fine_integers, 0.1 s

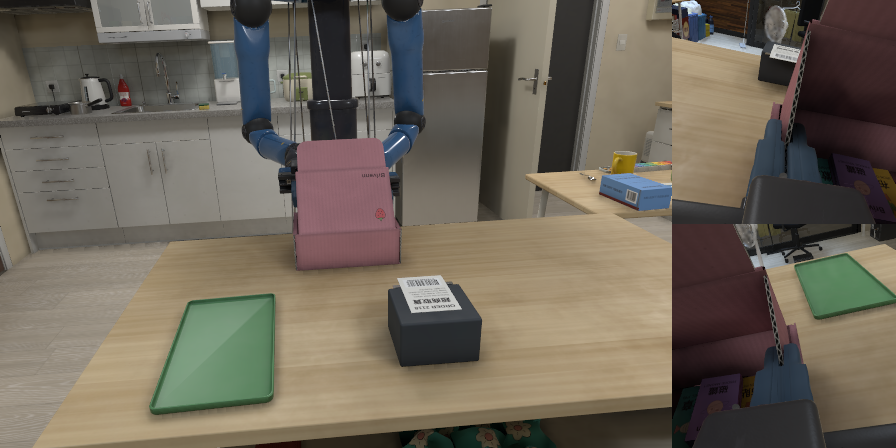R 528 -69 927, 97 8 -23, 8 -100 -1, 2. L 509 134 913, 99 10 -10, 11 -99 1, 6. Base. Camera 1548 49 1247, -94 -3 -35, -2 100 -4
52844,-6852,92708,-24167,-829,-19202,197,50931,13404,91276,-22786,-1341,-20659,601,0,0,0

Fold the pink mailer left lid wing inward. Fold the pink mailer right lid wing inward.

52733,-6778,92571,-24084,-845,-19299,0,50827,13409,91144,-22641,-1389,-20837,35,-3,10,0
